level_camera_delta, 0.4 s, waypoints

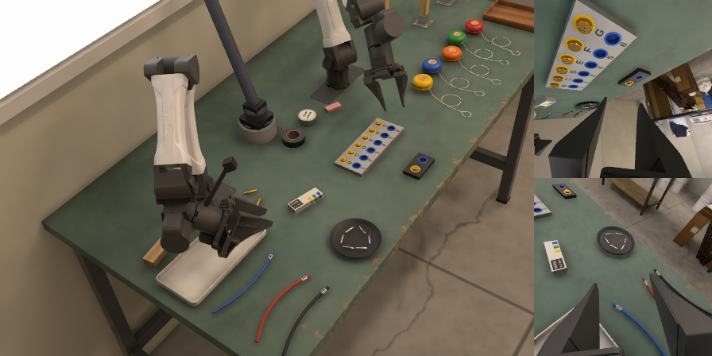R -96 965 891, 87 49 -3, 21 -42 -88, 69. L 229 979 1256, 13 72 -68, 95 -29 -12, 43. Camera 1081, -6 69 72, 100 9 0

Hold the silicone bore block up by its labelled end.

R504503510479478506499 L479500456510529509492
